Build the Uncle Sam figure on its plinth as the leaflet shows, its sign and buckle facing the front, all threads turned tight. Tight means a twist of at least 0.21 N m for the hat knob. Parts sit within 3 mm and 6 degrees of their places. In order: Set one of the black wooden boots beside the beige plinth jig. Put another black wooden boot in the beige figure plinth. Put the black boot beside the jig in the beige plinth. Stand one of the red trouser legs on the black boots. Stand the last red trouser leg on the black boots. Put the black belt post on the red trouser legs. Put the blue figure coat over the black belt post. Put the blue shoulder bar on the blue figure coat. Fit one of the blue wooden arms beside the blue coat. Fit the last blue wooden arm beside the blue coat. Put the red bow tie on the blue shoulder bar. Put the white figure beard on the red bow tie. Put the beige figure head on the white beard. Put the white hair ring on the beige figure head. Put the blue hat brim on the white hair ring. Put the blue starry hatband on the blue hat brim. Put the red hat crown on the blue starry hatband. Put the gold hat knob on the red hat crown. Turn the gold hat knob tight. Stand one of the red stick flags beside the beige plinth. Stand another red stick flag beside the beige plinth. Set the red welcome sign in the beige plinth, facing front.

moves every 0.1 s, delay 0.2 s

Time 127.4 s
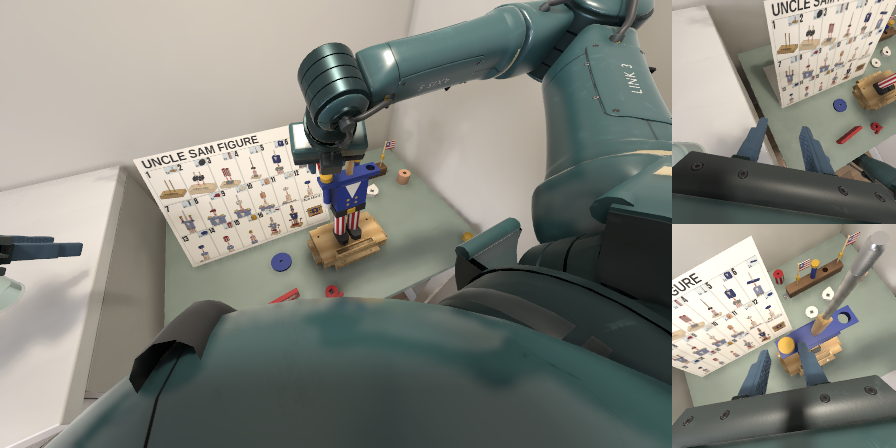C551 R494572340490585552599502515039e571520334 L394578297511582556598500481045e373537192 E471552

R477487535502514500500e469489502
R487492545502515500500e479494501
R499497550502515500500e490502502
R509502551502514500500e497508503
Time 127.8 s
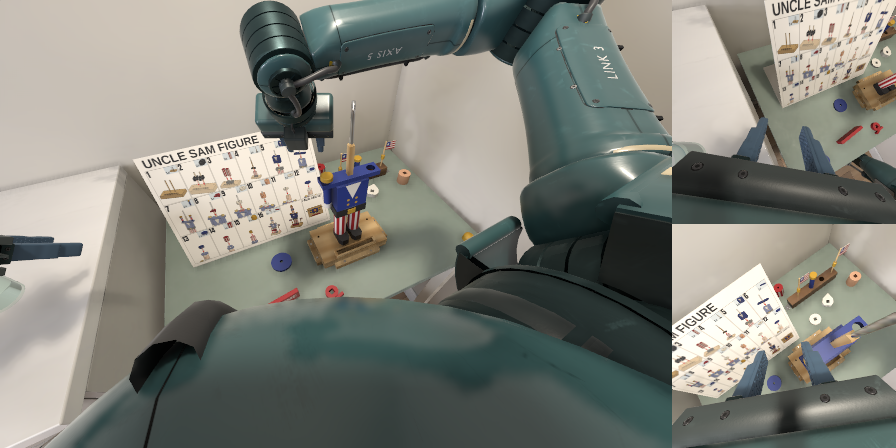C551 R484566350500584555600501498048e559515336 L394579297511582556598500481045e373537192 E471552

R517506551502514500500e503508502
R522509550501513500500
R525512548501512500500
R528514547501512499500
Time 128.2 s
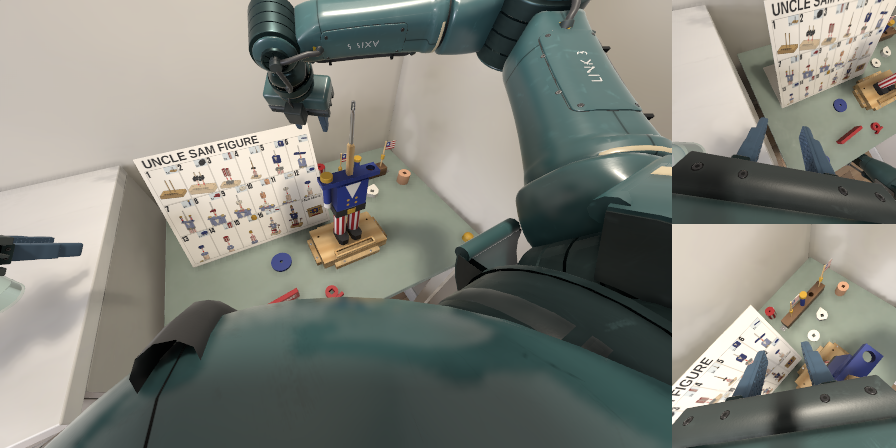C551 R488567371512583555597501477048e556517337 L394579297511582556598500481045e373537192 E471552

R529517544500512499500
R530518542499512500500
R530521540499512501500
R530524539500512501500
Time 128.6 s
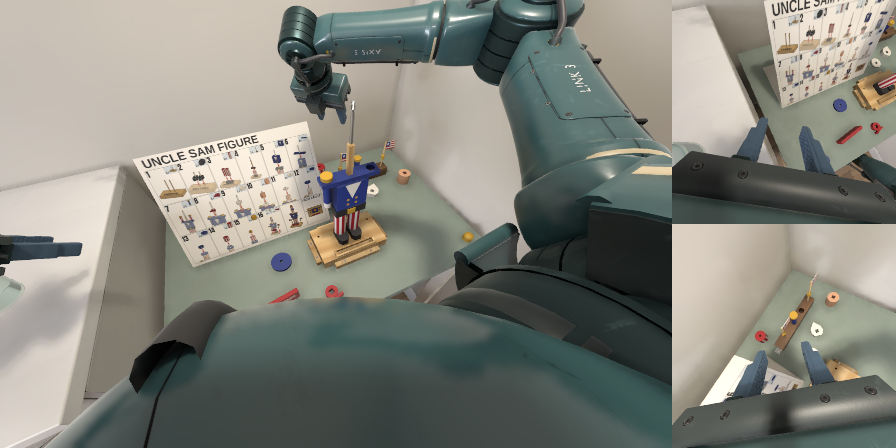C551 R499573391522583552592500461048e558521338 L394578297511582556598500481045e373537192 E471552

R529528537500512500500
R527531534499512500500
R523536528498512501500
R517543522499513502500
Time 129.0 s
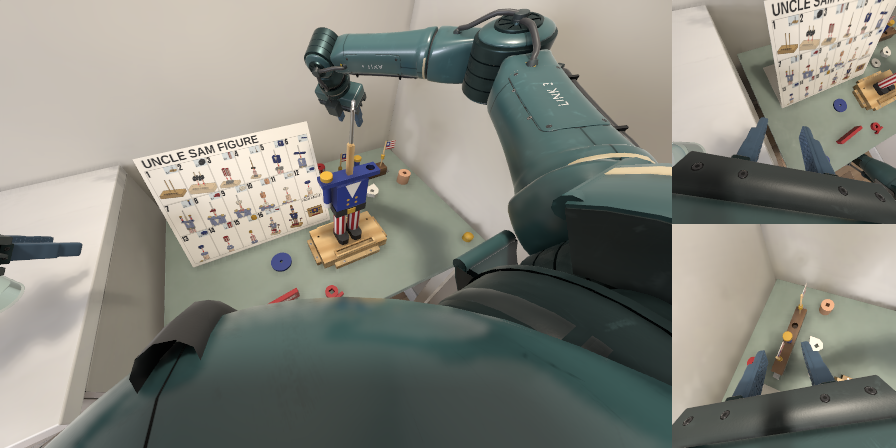C551 R511584407531583546583500445048e557528339 L394578297511582556598500481045e373537192 E471552

R508547515499511502500
R499547507500507501500
R496539502500504500500
R498529501
